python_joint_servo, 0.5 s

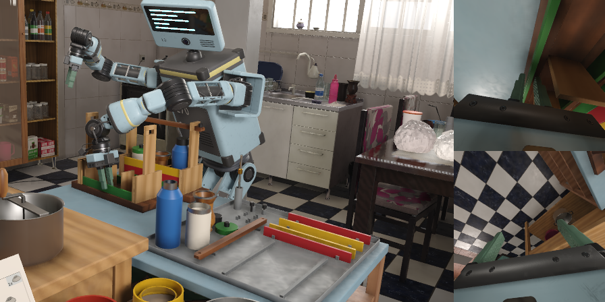R joints 115 60 -60 105 -94 113 -119, 490 -369 1136, 23 -8 -97, 33 94 0, 110. L joints 119 9 -126 65 103 -74 155, 581 148 831, -5 27 -96, -98 -22 -1, 19. Torso joints 429. Base. Camera 1411 1678 1397, -66 -72 -23, -75 66 7
right.servo_j([2.008, 1.054, -1.039, 1.841, -1.645, 1.981, -2.080])
right.gripper.move(0.110)
left.servo_j([2.076, 0.154, -2.205, 1.131, 1.803, -1.299, 2.701])
left.gripper.move(0.019)
torso.move(0.429)
base.move(0.000, 0.000, 0.000)

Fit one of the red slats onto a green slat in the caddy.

left.servo_j([2.116, 0.150, -2.175, 1.136, 1.819, -1.349, 2.698])
left.gripper.move(0.024)
